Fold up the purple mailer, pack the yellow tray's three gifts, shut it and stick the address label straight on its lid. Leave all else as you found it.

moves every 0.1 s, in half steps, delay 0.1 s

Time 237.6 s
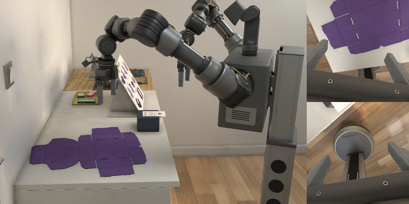C518 R536626712500600500533500595110e562539767 L452621629500600500533500594110e496544584

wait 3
Re494496500 Le498496499
hold
R500502500e488492501 L500502500e493492496
Re486492502 Le492492494
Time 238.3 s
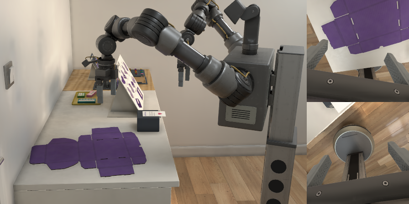C518 R536626712500600500533500595110e561538767 L452621629500600500533500594110e495543584

Re484488500 Le490488494
Re484490500 Le490490494
Re484488500 Le490486494
Re481488499 Le490486494
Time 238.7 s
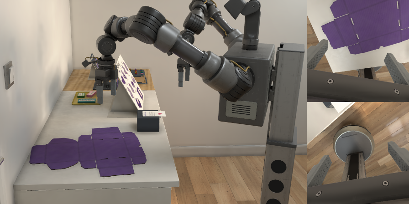C518 R536627712500600500533500595110e557536767 L452621629500600500533500594110e493540583

Re479486499 Le488484495
Re477486500 Le488482495
Re475486499 Le486482495
Re475486499 Le486482495
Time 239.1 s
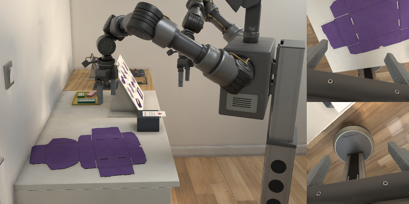C518 R536627712500600500533500595110e553533767 L452621629500600500533500594110e490537582

Re474488497 Le487482497
Re474488497 Le487482497
Re474490497 Le487482497
Re474490497 Le487480499
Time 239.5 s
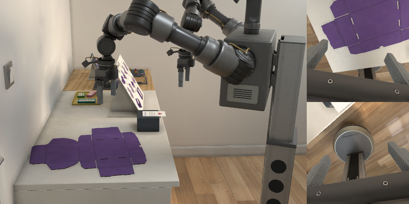C518 R536627712500600500533500594110e547530766 L452621629500600500533500594110e488533581

Re476490496 Le487480499
Re476492496 Le487482499
Re476492496 Le487482499
Re479494497 Le488482501
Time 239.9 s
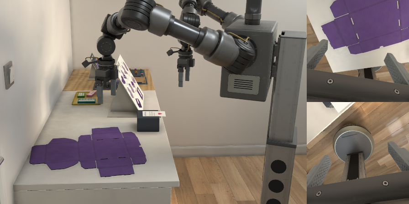C518 R536627712500600500533500595110e542529766 L452621629500600500533500594110e485529581

Re481494497 Le490482501
Re482496496 Le490484503
Re482496496 Le490484503
Re482494496 Le490484503
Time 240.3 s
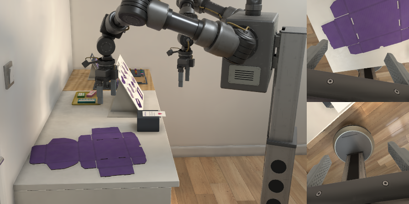C518 R536627712500600500533500595110e538528765 L452621629500600500533500594110e483525582

Re484494496 Le490484503
Re485496498 Le490484503
Re487496497 Le491482505
Re487496497 Le493482504
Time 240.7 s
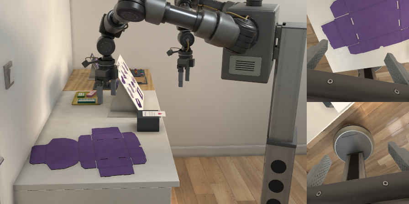C518 R536627712500600500533500595110e535526765 L452621629500600500533500594110e481522583

Re491498498 Le493486504
R502498499e494498500 Le495490503
Re496498499 L502498499e496490501
Re496498499 Le496492501
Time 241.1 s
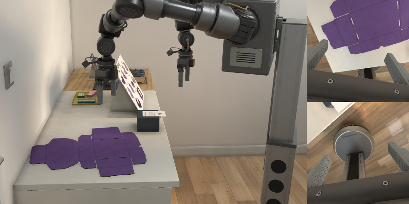C518 R536627712500600500533500595110e534526764 L452621629500600500533500594110e480520584

L500498500
Re498498499 Le499494502
L500498500
hold
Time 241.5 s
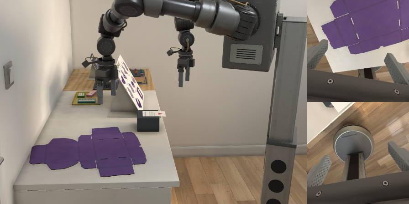C518 R536627712500600500533500595110e533526764 L452621629500600500533500594110e479518584

hold
hold
hold
B501500505
B503500516
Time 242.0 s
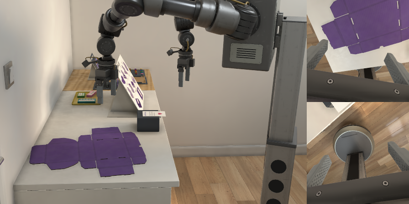C518 R535627712500600500532500595110e533526764 L452621628500600500532500595110e479519584

B506500532
R497498497 L499500496 B509500546
L498502492 B511501558
B513501567
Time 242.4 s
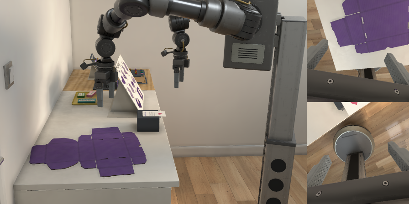C518 R523626702500600500518500598110e516526755 L453621607500600500518500598110e485518569

R499500496 B514501574
B515501575
L502498500 B514501575
B514501572
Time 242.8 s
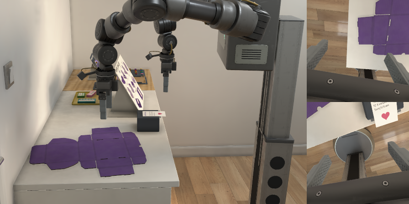C518 R510626685500600500499500600110e490526733 L459621579500600500499500600110e499518546

B512501564
B510501554
B508501542
R501498504 L501498504 B505500527
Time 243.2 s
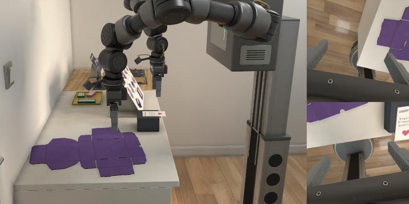C518 R500626668500600500482500598110e473526714 L469621555500600500482500598110e514518530

B503500512
R500500506 L498498508
hold
hold
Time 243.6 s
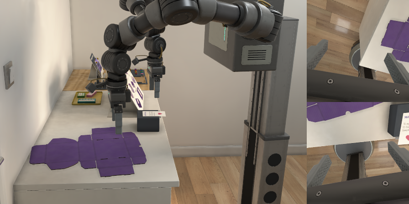C518 R500626668500600500481500598110e471526711 L469621554500600500481500598110e515519529

hold
hold
hold
R500500500500502500500
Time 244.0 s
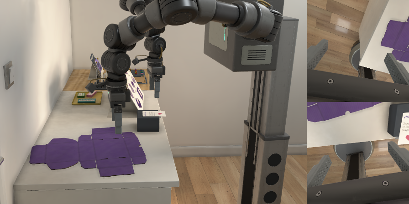C518 R500626667500600500481500598110e471526711 L469621554500600500481500598110e515519529

R499500498498508499500
R496502493498514499500
R495502488496518499500
R494504484496524501500
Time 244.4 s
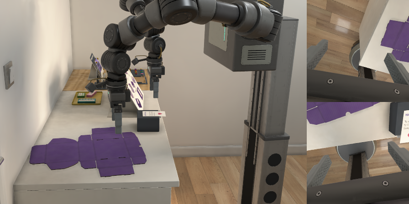C518 R499627666500600498489502599110e471527712 L469621554500600500481500598110e515519529

R493504481496530501500
R492504477494536498500
R488504474492542498500e497520510
R486504474492548498500e497526510
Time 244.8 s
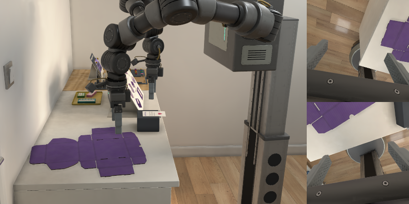C518 R497628662500600494515506599110e471529712 L469621554500600500481500598110e515519529

R483506473491554495500
R481506470491558495500
R480506468491562495500
R478506465489568493500
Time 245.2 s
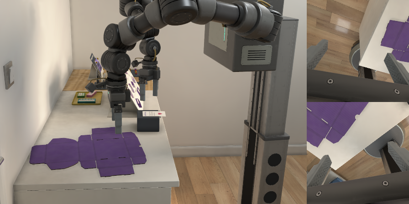C518 R493629656499599488554510584110e471534713 L469621554500600500481500598110e515519529

R476506467488574491500e499530510
R471506467489578489500e501534513
R471506469489582487500e499532512
R467506468487586486500e501530511
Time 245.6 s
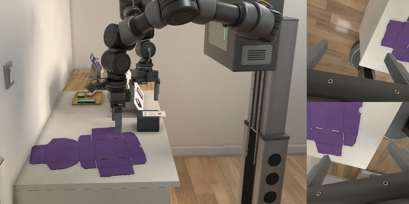C518 R487631648499598480593508535110e471540715 L469621554500600500481500598110e515519529

R465506468488588484500e501532511
R462508471488590482500
R461512475487594480500
R456508478485598477500
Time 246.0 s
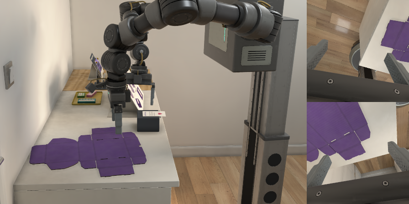C518 R479632642496596473595495470110e471546718 L469621554500600500481500598110e515519529

R455510482486600475500
R454512486488600476500
R453514489486602474500
R454514494487602472500
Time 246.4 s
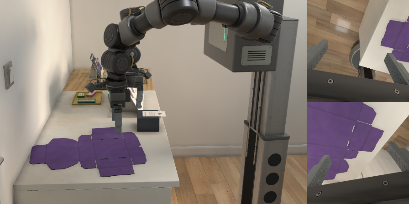C518 R469635639493594468549475416110e472554720 L469621554500600500481500598110e515519529

R452516500487600472500
R451518504486602469500
R452520508486602469500
R453522514486602469500
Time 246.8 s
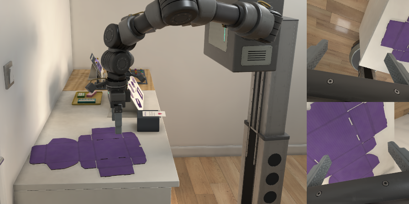C518 R460638640490593465484464408110e474562723 L469621554500600500481500598110e515519529

R454522517486600469500
R455524521486598469500e511526513
R458526524488598468500e511524513
R461528529487594470500e511526511
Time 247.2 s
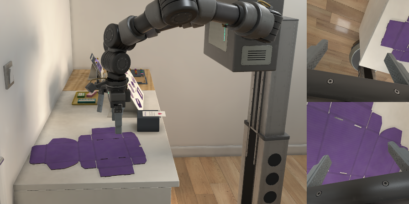C518 R450644645486593465417470453110e476568726 L469621554500600500481500598110e515518529

R463528531487592472500e513530514
R464528534487590472500e513528514
R468530535489586472500e513526514
R472530536488584474500e513524514
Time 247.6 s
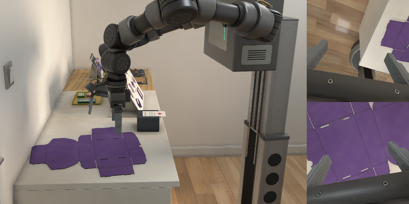C518 R444649651483593467401485508110e479573729 L469621554500600500481500598110e515519529

R474530536490580477500e513522514
R478528537489574478500e513520514
R479528538491570479500e511520511
R484526537491564481500e511518511
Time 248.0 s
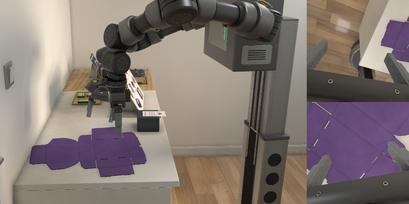C518 R438656660481594470423505563110e481578732 L469621554500600500481500598110e515519529

R487524534493560481500e510518509
R487522532494554484500e510514509
R490522530495548486500e509514506
R490520528495544488500e508510508
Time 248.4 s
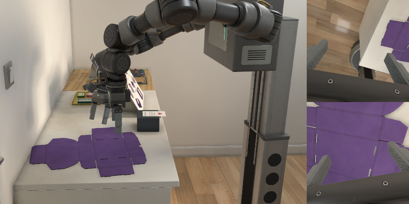C518 R436661666481594473453515587110e483581733 L469621554500600500481500598110e515519529

R494518523494538490500
R496514522496532491500
R497510518498526493500
R497508512499520496500
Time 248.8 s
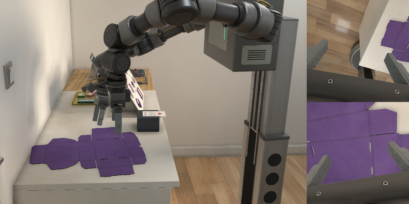C518 R435664670481595475474520595110e485583734 L469621554500600500481500598110e515519529

R498506508499514498500
R499502504
hold
R500500500500500500500
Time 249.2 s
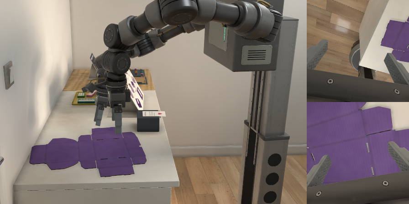C518 R434664671481595475479521595110e485584735 L469621554500600500481500598110e515519529

hold
hold
R502498499500500500460 L487518542503500505460e488534505
R502498499500500500460 L471538583506498510460e471566521
R500500500500500500460 L464548604507498512460e463570538
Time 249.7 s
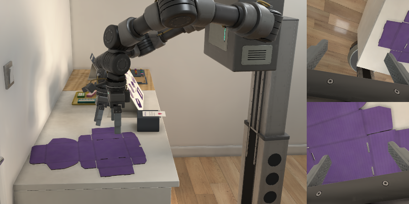C518 R435664671481595475479521596089e485584735 L466626565496600503480497598100e513525530

R498502501500500500460 L461546608507498512460e462556550
R499502502500500500460 L463546606507498514460e465546555
R502500501500500500460 L466546605507498514460
R502498501500500500460e500502500 L466548603507498512460e470562558
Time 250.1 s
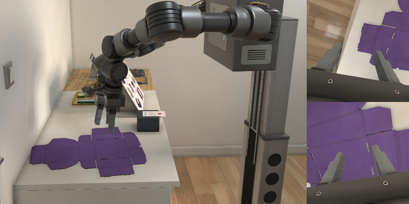C518 R435665671481595475479521596032e485584735 L458636587487599507480490597043e505536542

R498496499500500500461e498492499 L465546600507498512460e476568558
L467554599507498512465e483578557
L468558597507498512500e485576564
R502502501 L469566591507498512500e490584568
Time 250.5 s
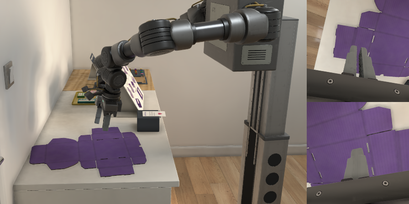C518 R434664671481595475479521596000e485583735 L452646605480597511479485597000e500551555

L471572585505498512500e495578571
L475584578505498512500
L476582566504498509500
L486554538
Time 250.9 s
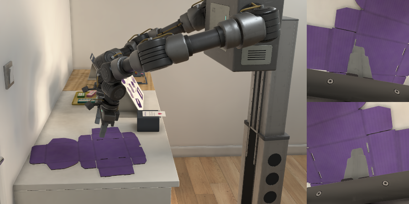C518 R435664671481595475479521596000e485584735 L446662621473595514479480596000e500566570

L494520513501500504500
hold
hold
hold
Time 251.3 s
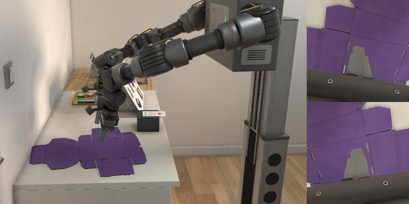C518 R435664671481595475479521596000e485584735 L446664623472595514479479595000e501569572

hold
R512526478493498496500 L501528527509500498500
R525554461486498490500 L503556551516500496500
R524578463488498491500 L506578547515502498500
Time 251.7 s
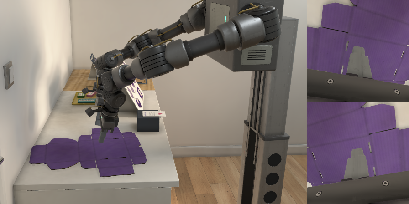C518 R438672666485594470479527594000e486587732 L446671629473594521478473594000e502573576

R512578480493498496500 L501578525508500500500
R506570491 L503572511
R501548496 L501550504502500501500
R500526500 L500526500
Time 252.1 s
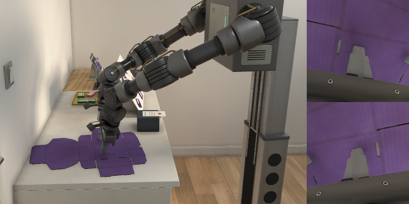C518 R439684664487594467478529593000e489593726 L446684631473594523479471593000e506584585

hold
hold
hold
R498506499 L501508498
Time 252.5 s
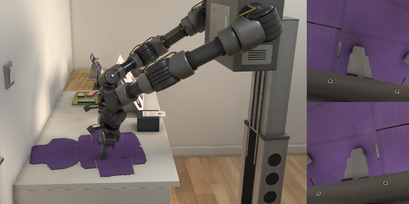C518 R439684664486594467478529593000e489594725 L446684631473593524479470593000e507584586

R501510498 L502512494
R517510484 L517512482e500500471
R535510470 L538512467
R553512458 L553512456
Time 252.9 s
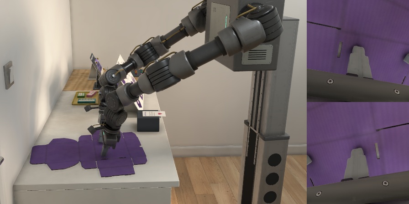C518 R441684662485593468478529593000e490595725 L448684629472593524479470593000e507584580

R558512453e513518499 L559514451
R560512454 L558514453
R556512455 L556514455
R555512457 L555514457
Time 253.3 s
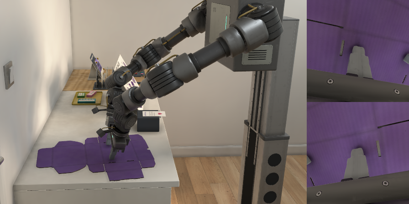C518 R451684654485594468478528593000e492598726 L459684621472593524479469593000e509584563

R557512457 L558514455e515500444
R558512455 L558514455
R555508459 L555516457
R527480483502500499500 L535516470
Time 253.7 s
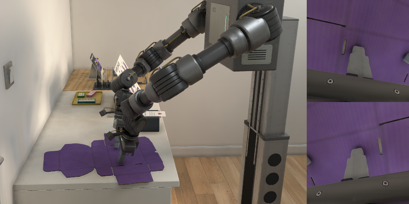C518 R462684646485594468478528593000e495601724 L469684613472593524479469593000e512583552

R494456515506500502500 L516518488
R455456550513502506500
R438482575519500507500e474464518
R430498583522500510500e477466515
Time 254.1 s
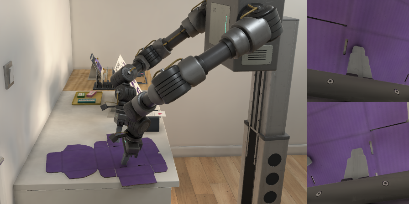C518 R456678654482595476478520595000e492596727 L470684612472593524479470593000e513583550

R428500584522500510500e480468513
R433500581522502510500e485474510
R436500578522502510500e485476508
R457500551514500508500
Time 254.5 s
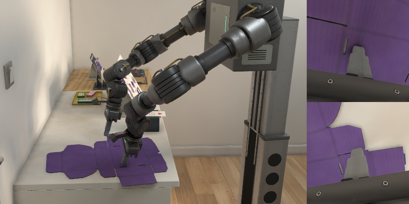C518 R441678673474596493478501597000e488591729 L470685612473593524479470593000e513583551

L503514497
R498500501502500501500
hold
hold
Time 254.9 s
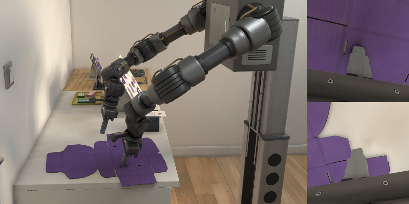C518 R440677674473596494477500597000e488590730 L470685612473593524479470593000e513583551

R499502498
hold
R499504498
R497504497
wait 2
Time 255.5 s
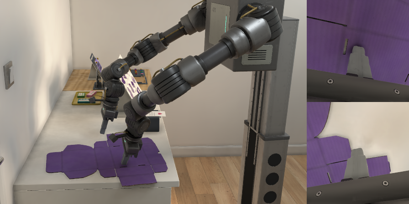C518 R440678674473596494477500597000e487590729 L470685612473593524479470593000e513583551

hold
R489524501 L503522497
R481544501 L503530497
R485544496 L503532497
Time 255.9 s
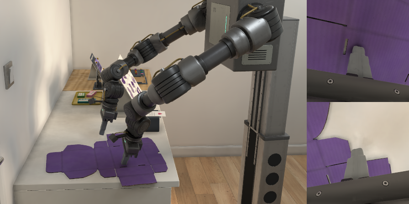C518 R438683674473596494477500597000e488591727 L470685612472593524479469593000e513583551

R490532489
R497520481
R502510478
R499508481
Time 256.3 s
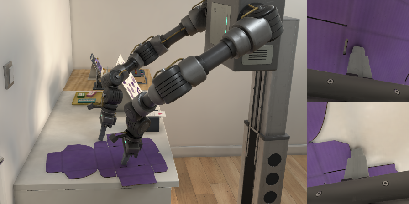C518 R438685671473596494478499597000e488593723 L470685612472593524479469593000e513583551

R499504487499498498500
R499494487491498495500
R499480487483498495500
R500470484479500494500
